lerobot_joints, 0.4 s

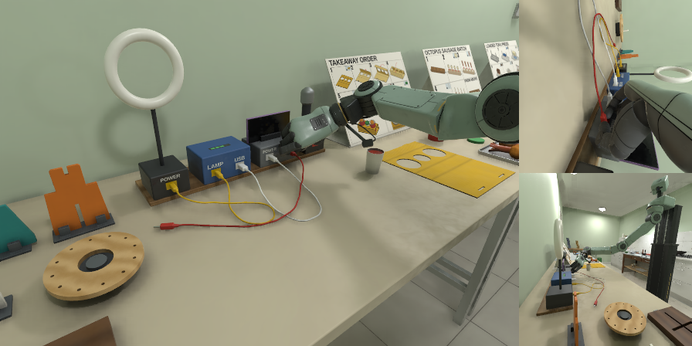R joints 15 41 45 58 -65 -138, 843 -29 40, 74 5 -68, -2 100 5, 2, tips 23 40 129, 25 69 131, 8 54 76, -13 52 67. Torso joints 650. Camera 228 492 378, 74 -50 -45, -57 -82 -1
{"j1.pos": 15.0, "j2.pos": 40.8, "j3.pos": 45.5, "j4.pos": 57.9, "j5.pos": -65.1, "j6.pos": -137.5, "grip.pos": 2, "thumb_x.pos": 23.5, "thumb_y.pos": 40.5, "thumb_z.pos": 128.6, "index_x.pos": 25.1, "index_y.pos": 68.7, "index_z.pos": 130.7, "middle_x.pos": 8.0, "middle_y.pos": 54.0, "middle_z.pos": 76.0, "ring_x.pos": -13.5, "ring_y.pos": 52.2, "ring_z.pos": 67.0, "t1.pos": 650.5}

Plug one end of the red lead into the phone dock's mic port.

{"j1.pos": 15.0, "j2.pos": 41.0, "j3.pos": 45.1, "j4.pos": 57.9, "j5.pos": -64.9, "j6.pos": -137.7, "grip.pos": 10, "thumb_x.pos": 23.3, "thumb_y.pos": 32.7, "thumb_z.pos": 130.6, "index_x.pos": 23.7, "index_y.pos": 78.2, "index_z.pos": 130.6, "middle_x.pos": 8.0, "middle_y.pos": 53.1, "middle_z.pos": 80.0, "ring_x.pos": -13.5, "ring_y.pos": 50.3, "ring_z.pos": 71.0, "t1.pos": 650.4}
